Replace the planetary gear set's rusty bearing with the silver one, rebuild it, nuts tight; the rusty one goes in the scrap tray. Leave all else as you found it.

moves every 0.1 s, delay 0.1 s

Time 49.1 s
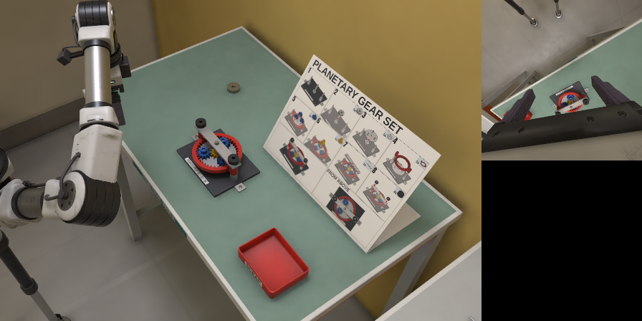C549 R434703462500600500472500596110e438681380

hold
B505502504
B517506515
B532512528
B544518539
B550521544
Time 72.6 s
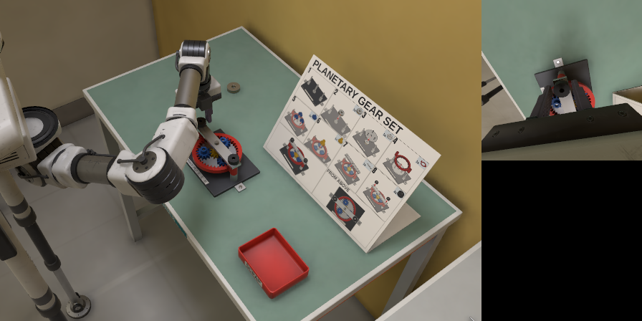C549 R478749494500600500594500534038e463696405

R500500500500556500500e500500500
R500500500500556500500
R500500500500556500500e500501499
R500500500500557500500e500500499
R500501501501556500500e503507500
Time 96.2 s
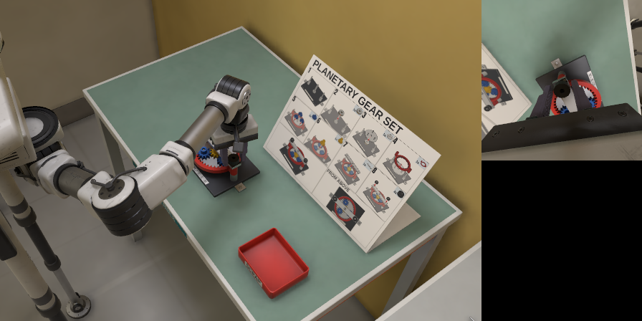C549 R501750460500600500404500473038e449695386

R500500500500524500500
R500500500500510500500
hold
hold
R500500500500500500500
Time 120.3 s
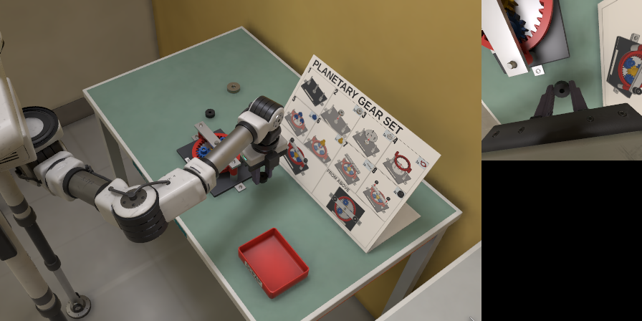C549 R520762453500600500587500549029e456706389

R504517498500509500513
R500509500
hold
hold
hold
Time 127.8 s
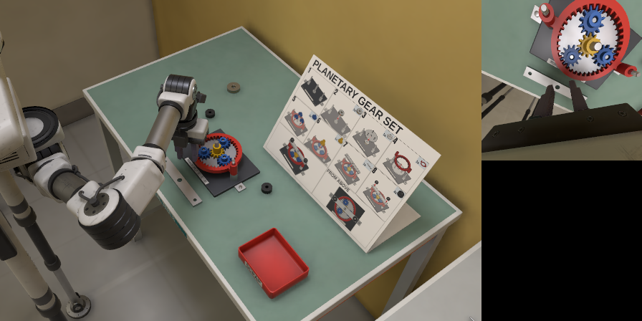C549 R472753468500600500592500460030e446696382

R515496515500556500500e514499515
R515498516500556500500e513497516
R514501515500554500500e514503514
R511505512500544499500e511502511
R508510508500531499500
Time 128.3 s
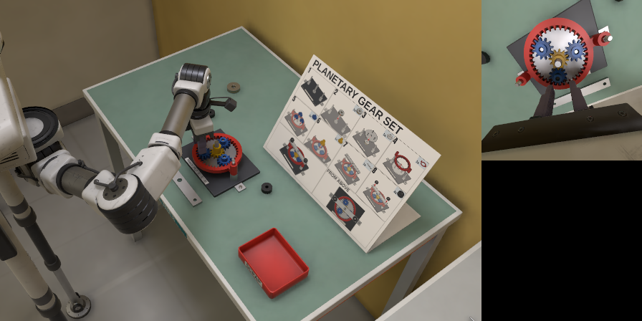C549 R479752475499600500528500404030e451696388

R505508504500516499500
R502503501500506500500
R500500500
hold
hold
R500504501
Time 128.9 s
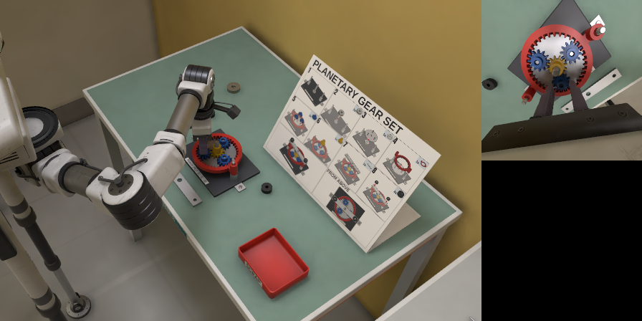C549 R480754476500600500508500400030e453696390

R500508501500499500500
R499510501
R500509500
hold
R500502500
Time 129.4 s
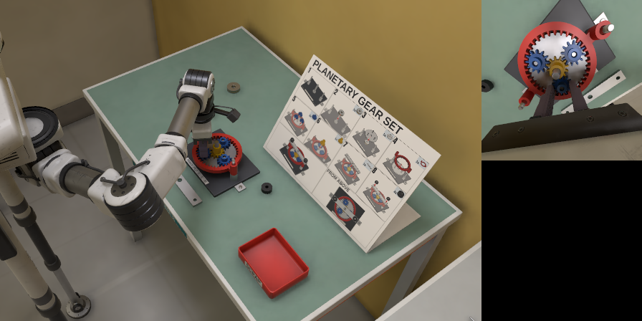C549 R480758476500600500508500400030e454697391

hold
R500500500500500500470
R500500500
hold
hold
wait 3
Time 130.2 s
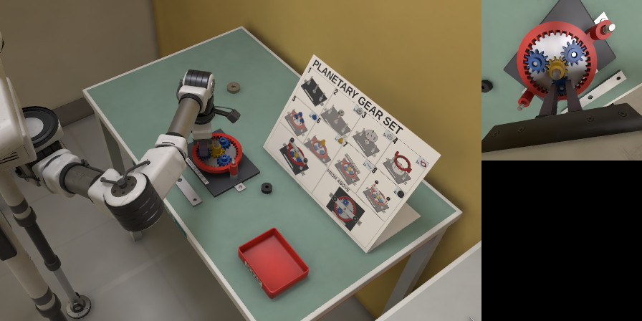C549 R480758476500600500508500400017e454697391

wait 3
R500490500
R500479500
R500472499
R501472497
R505479489
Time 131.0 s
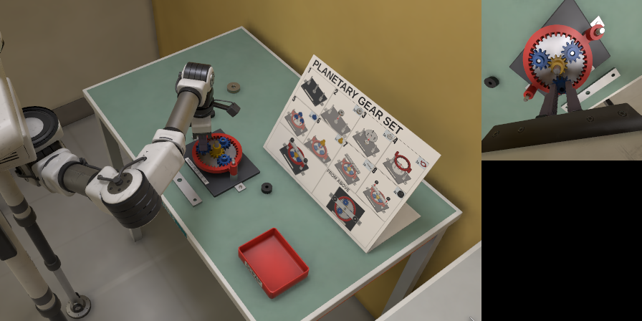C549 R480751476500600500508500400016e453694391

R509488478
R514501465
R519511455
R522518449
R522520449
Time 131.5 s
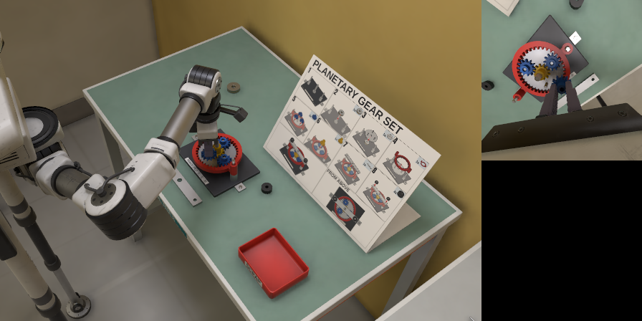C549 R486748463500600500508500400016e446696383

R521521450
R520523453
R515525465
R509524479
R503515491
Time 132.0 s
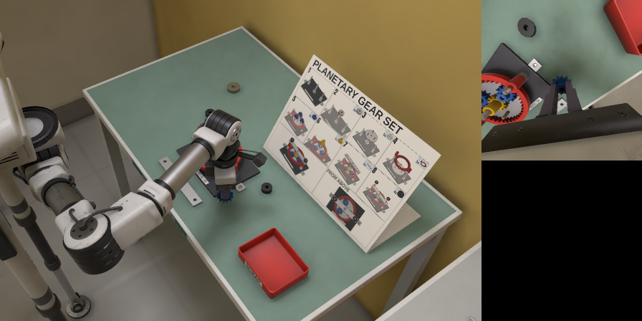C549 R495759439499600500508500400016e437705371

R501505497
hold
hold
R500503501
R500507500
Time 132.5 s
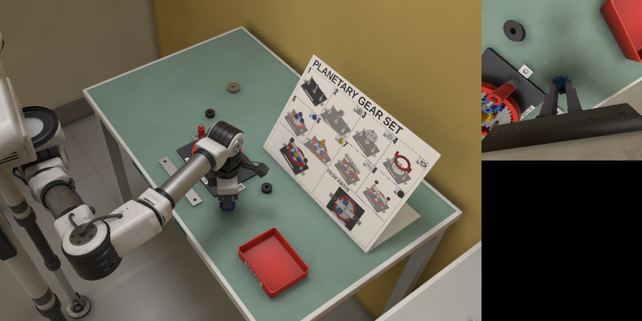C549 R496763437500600500508500400016e436707370

R501509500
R501508500500500500514
R500505500
hold
R500500500
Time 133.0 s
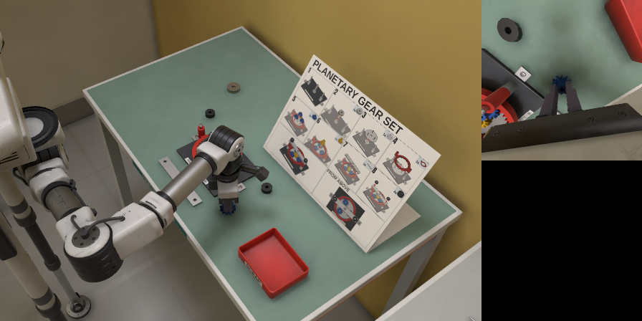C549 R497767437500600500508500400022e436709370

hold
hold
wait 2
R500491500
R499481502500501500500
R494475511500507500500
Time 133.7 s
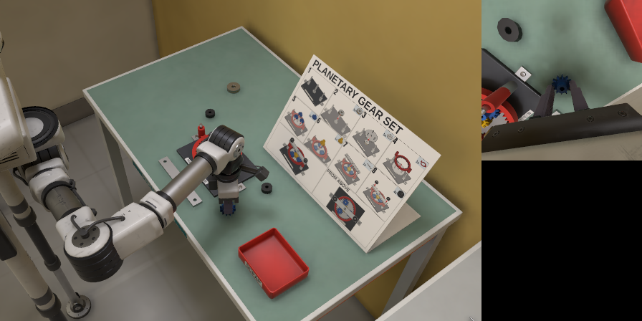C549 R497766437500600500508500400030e436708370

R487476523500515500500e505485508
R480480536500523500500
R476486544500528500500
R475492547500529500500e515481519
R476497544501528500500e520497518
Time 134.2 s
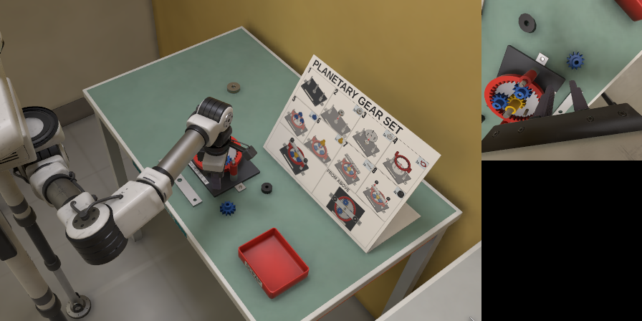C549 R489755450500600499479499402030e439699376

R482505531501521500500e518506514
R490511518500513501500e512507507
R496510508500506501500
hold
hold
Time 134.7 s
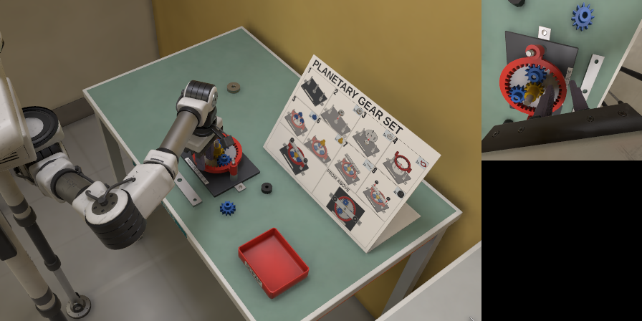C549 R482757464500600500449499414030e447699382

hold
R500504499
R500509499
R500511499
R500509499
R500506499
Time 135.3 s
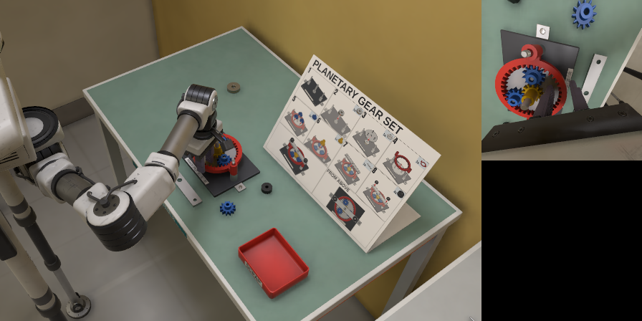C549 R482760464499600500449500414030e447700381

hold
hold
R500499500500499500470
hold
R500500500
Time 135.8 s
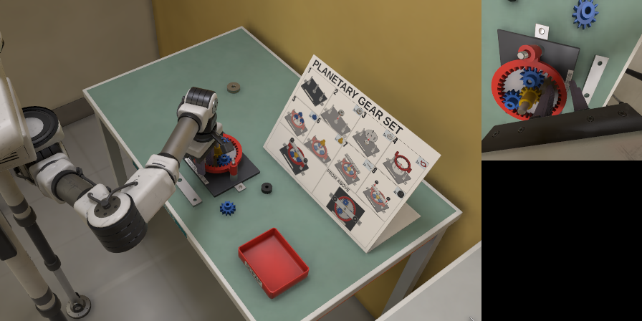C549 R482761464500600500450500413022e447701381

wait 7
R500501501
hold
hold
R499491500
R499481500
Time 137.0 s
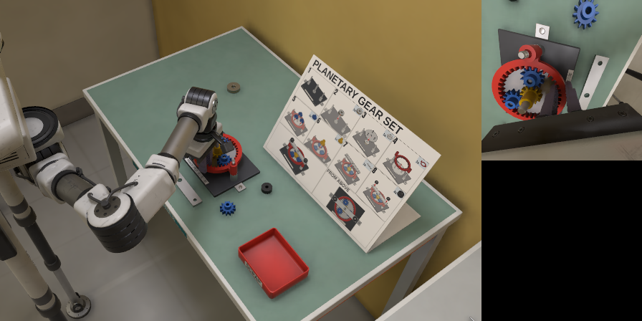C549 R482760464499600500450500413016e447700381

R500472500
R500469501
R498470502
R494473505
R484479515
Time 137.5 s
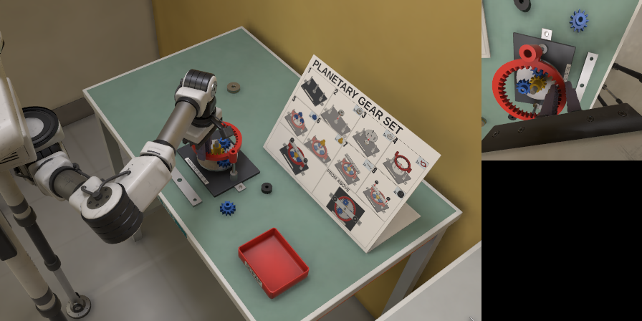C549 R481747464499600500450499414016e445695382

R474487525e511499512
R465496533e520507517
R461503537e520502520
R459505539e523501527
R458507539e527506532
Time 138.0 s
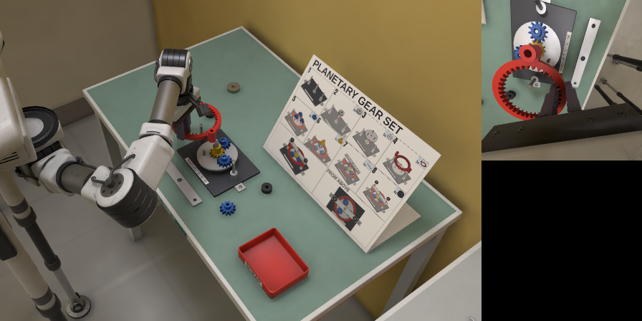C549 R464744481500600499450499413016e454693393

R459512539e525503536
R462518537e526507539
R466528533e526515539
R471537527e523518535
R480542519e516515526
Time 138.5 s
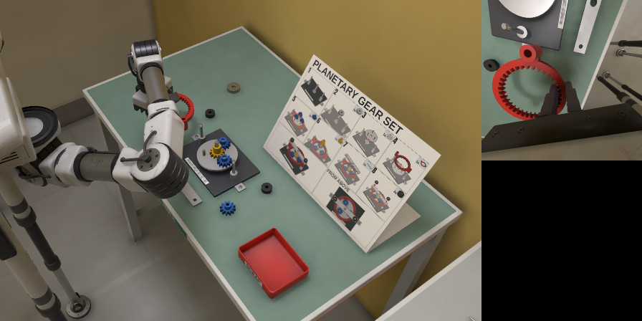C549 R446754498500600499450499413016e465696409

R489541511e511515515
R496531504
R499520501501500499514
R500508500
hold
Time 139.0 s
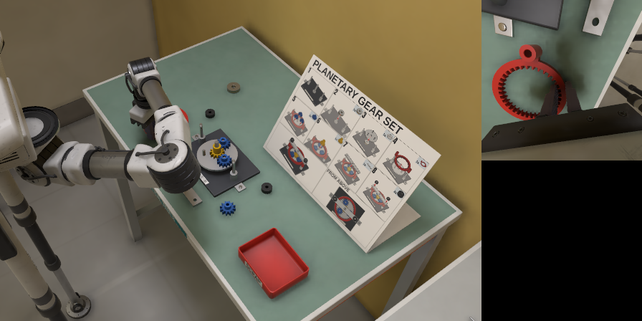C549 R442770502500600500450500413016e470703417

hold
hold
hold
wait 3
R500492500
R501483499500499500490
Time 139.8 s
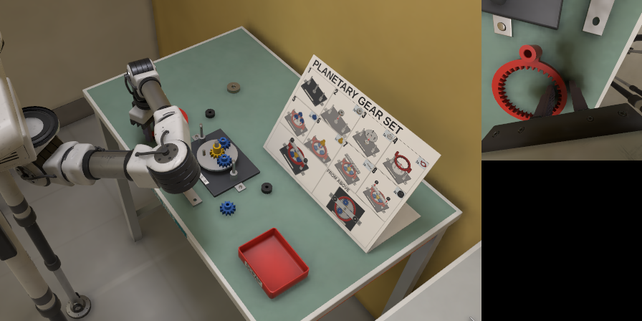C549 R442769502500600500450500413030e470702417

R507477495500497500500
R515476490500493500500
R526479483500488501500
R535483477500484500500
R540486473500482500500
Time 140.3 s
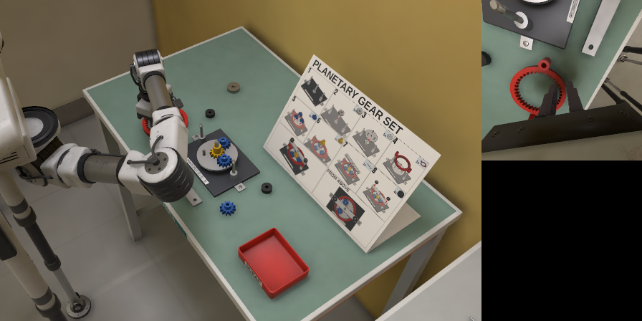C549 R450759497500600500461500408020e467701410

R542488472499481500500
R542488472499481500500e490515475
R542489473500481499500e491516479
R539493474500482499500e489508480
R535499476500484500500e487495484
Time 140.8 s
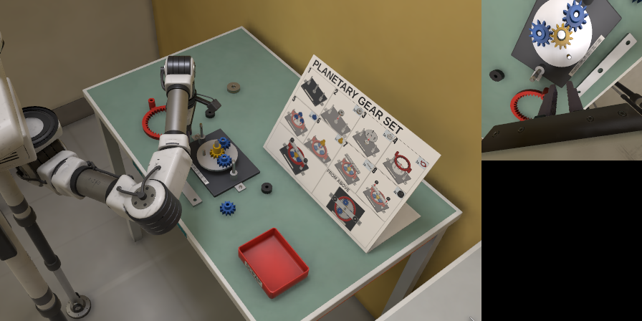C549 R471752483500600501494501400020e461708395

R525506483499489500500e491495489
R515510491500493499500e496501494
R506509497
hold
hold
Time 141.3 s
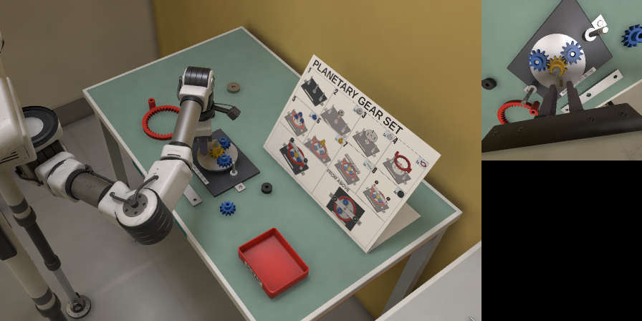C549 R480755476500600500508500400020e458709390

hold
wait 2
R500506500
R500512501500501500500
R500515501
R500514501
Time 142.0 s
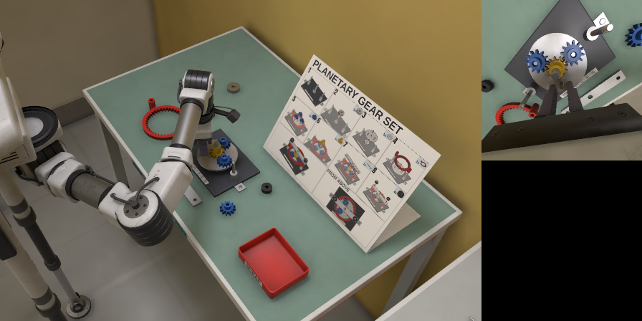C549 R480759477500600500508500400020e458710390

R500509500
hold
hold
R500500500500500500480
hold
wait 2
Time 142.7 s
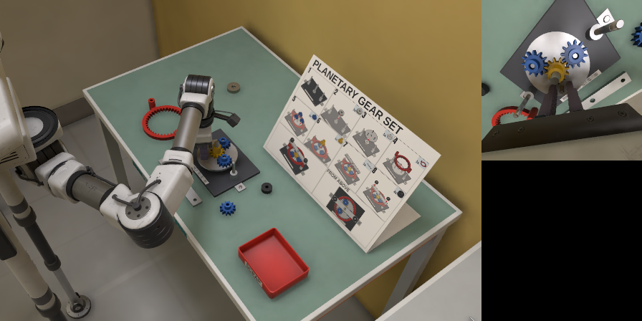C549 R480762477500600500508500400016e458711390

hold
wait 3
R500492500
R500483500
R500477500
R500475500
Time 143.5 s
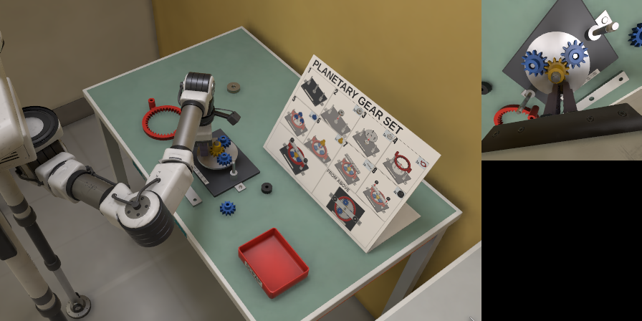C549 R480758477500600500507500400007e458709390

R500474500
R500474500
R501476502
R503479506
R508486513
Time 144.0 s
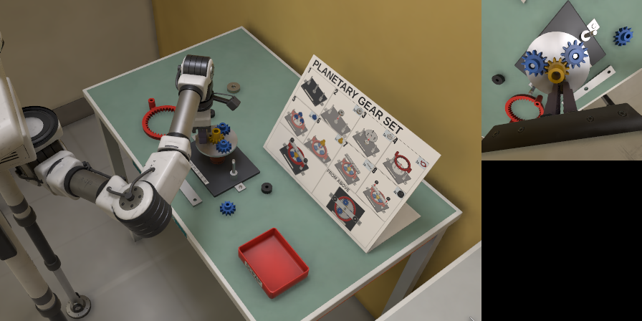C549 R480746477500600500507500400007e457703391

R513494520
R518503528
R521510534
R522514536500499499500e520508534
R522516536
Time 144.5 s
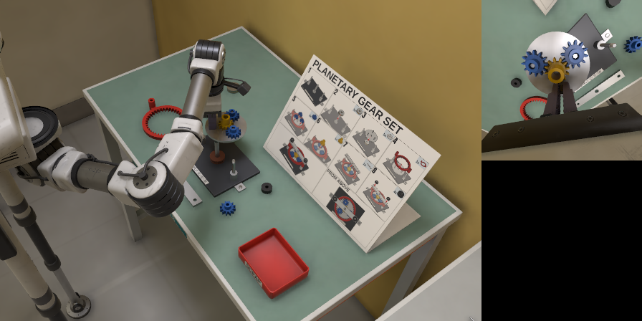C549 R489746490499600500508500400007e466702407

R522518535
R521520534
R520524531
R518528528501499499500
R513530521
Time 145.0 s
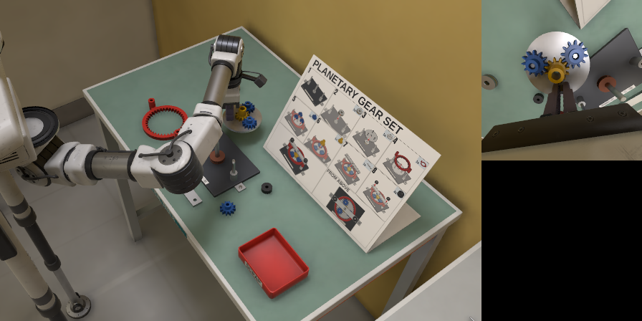C549 R499755506500600499508499400007e472706420

R509529513
R505523506
R501516502500500500513
R500508500
hold
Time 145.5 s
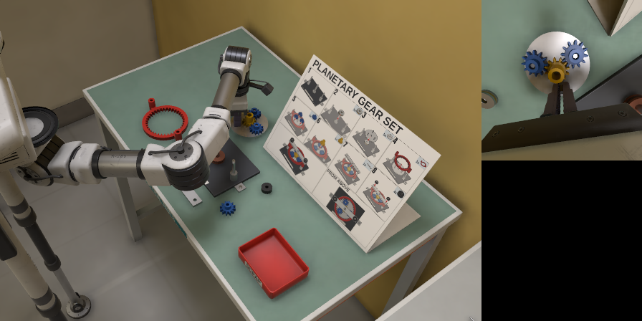C549 R503768512500600500509500400007e475713426

hold
hold
hold
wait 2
R500490500
R499480500
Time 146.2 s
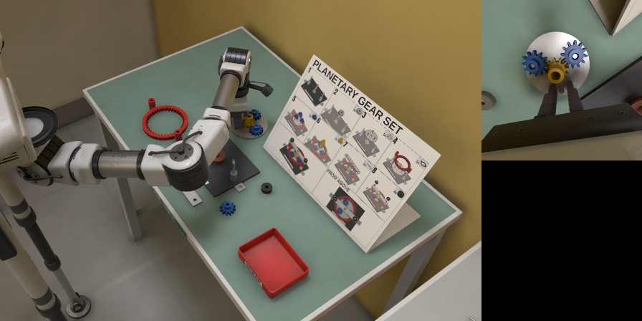C549 R503769512500600500509500400020e475713426

R499472500
R499471497500500500536
R495471487
R490472474
R485476461
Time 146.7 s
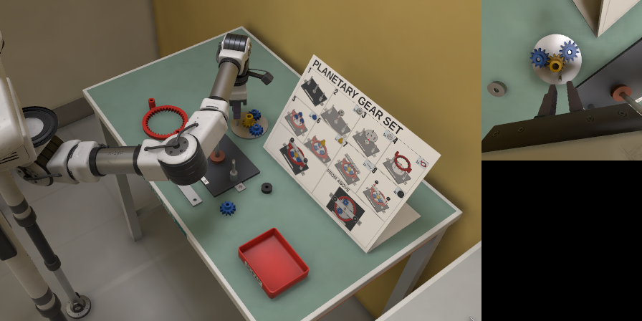C549 R502756510500600500509500400020e473707425

R483480453
R481484449e480496452
R481486449e478499453
R483494456e479502459
R487504465e483505469
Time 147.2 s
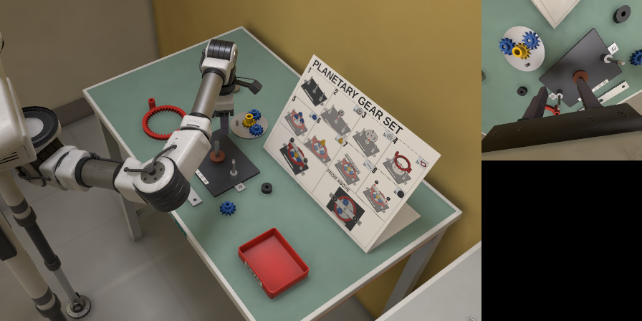C549 R493745487500600500509500400056e464703403

R493516479e491511481
R497524491
R499529498
R500529500
R500525500
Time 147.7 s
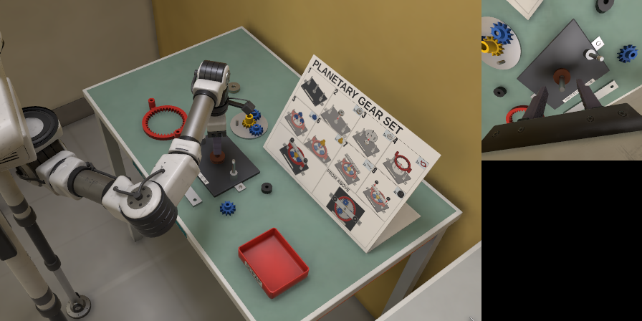C549 R489753477500600500509500400056e460708393

R500519500
R500510500
R500504500
hold
hold
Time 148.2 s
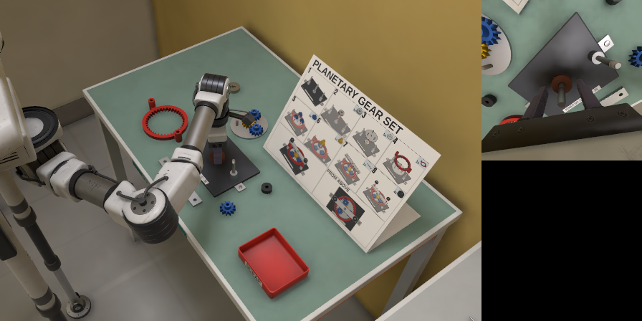C549 R489762477500600500509500400056e460711392

R501504500
R501508500
R500510501
R500509501
R500506500
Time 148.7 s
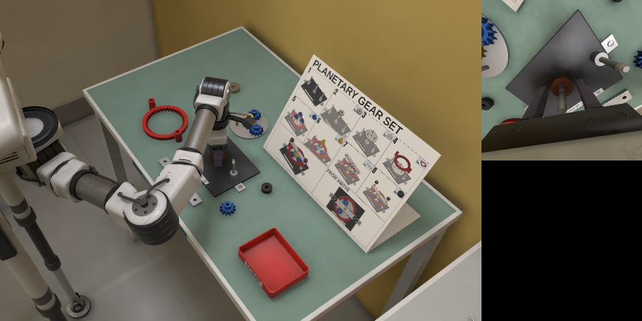C549 R489765477499600500509500400056e460713392

hold
hold
R500500500500500500460
R500500500500500500460
R500500500500500500460
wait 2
R500500500500500500460
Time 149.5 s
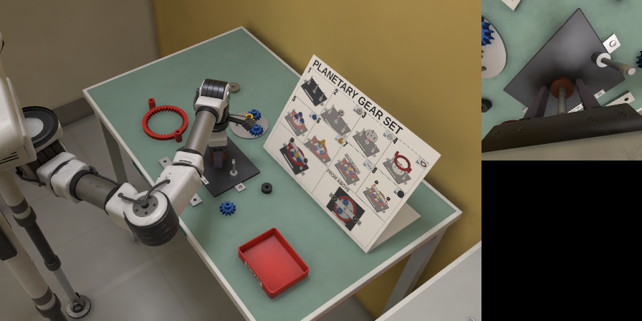C549 R489766477500600500509500400042e460713392

R500500500500500500490
R500500500500500500490
R500500500500500500490
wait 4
R500490500
R500480500
R500473500
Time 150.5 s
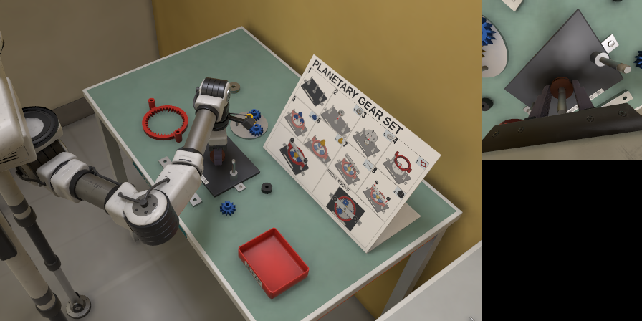C549 R489763477500600500509500400041e460713392

R499471501
R500470500
R500470500
R501473496
R504477490
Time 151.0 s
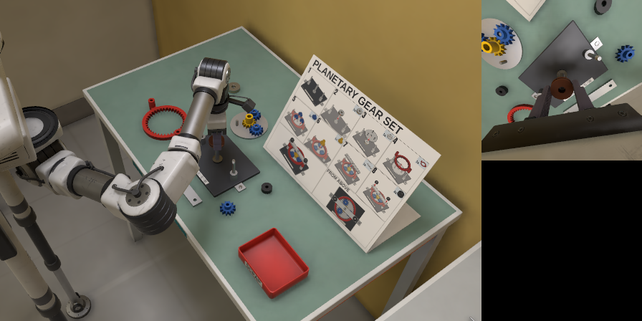C549 R489749477500600500509500400041e459705393

R511485477
R517493464e481492479
R520501454e476494474
R522505450
R523508449
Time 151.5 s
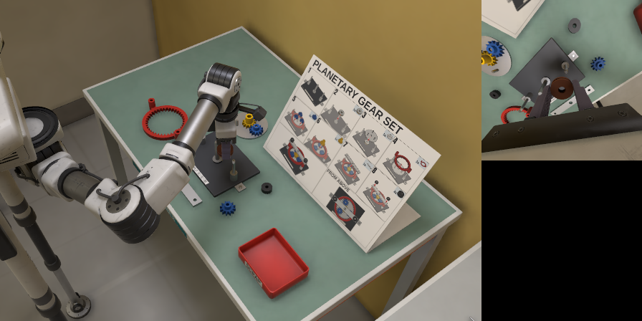C549 R496744461499600500509500400041e452701386

R523508449
R522508449
R522507450
R523508450
R523508450e486496490
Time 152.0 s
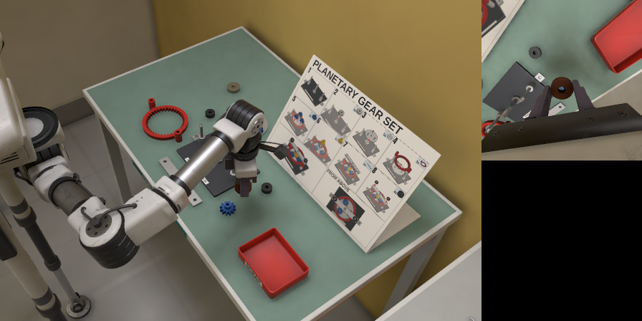C549 R508748435499600500509500400041e443706376

R523507449e487492492
R523506449
R522510451500500499500
R521514455
R515517467
